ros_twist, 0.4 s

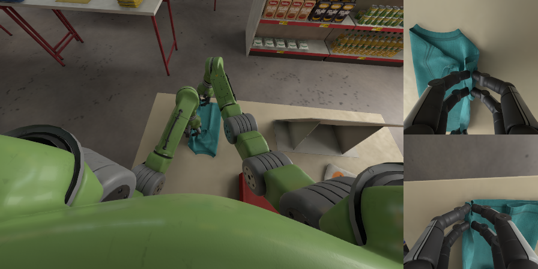R 612 72 36, 0 24 -97, -2 -97 -24, 0, tips 19 -7 147, 18 9 147, -18 7 147, -18 -9 147. L 395 94 65, 0 0 -100, -2 100 0, 0, tips 18 9 145, 18 -7 144, -18 -8 144, -18 8 144. Base. Camera 94 8 691, 42 5 -91, 11 -99 0

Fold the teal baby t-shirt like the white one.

right_twist: {linear: {x: -0.001, y: -0.021, z: 0.002}, angular: {x: 0.17, y: 0.01, z: -0.02}}
right_gripper: {position: 0.000}
right_thumb: {thumb_x: 0.000, thumb_y: 0.000, thumb_z: 0.000}
right_index: {index_x: 0.000, index_y: 0.000, index_z: 0.000}
right_middle: {middle_x: 0.000, middle_y: 0.000, middle_z: 0.000}
right_ring: {ring_x: 0.000, ring_y: 0.000, ring_z: 0.000}
left_twist: {linear: {x: -0.002, y: -0.062, z: -0.003}, angular: {x: 0.00, y: 0.00, z: 0.58}}
left_gripper: {position: 0.000}
left_thumb: {thumb_x: 0.000, thumb_y: 0.000, thumb_z: 0.000}
left_index: {index_x: 0.000, index_y: 0.000, index_z: 0.000}
left_middle: {middle_x: 0.000, middle_y: 0.000, middle_z: 0.000}
left_ring: {ring_x: 0.000, ring_y: 0.000, ring_z: 0.000}
cmd_vel: {linear: {x: 0.000, y: 0.000}, angular: {z: 0.000}}
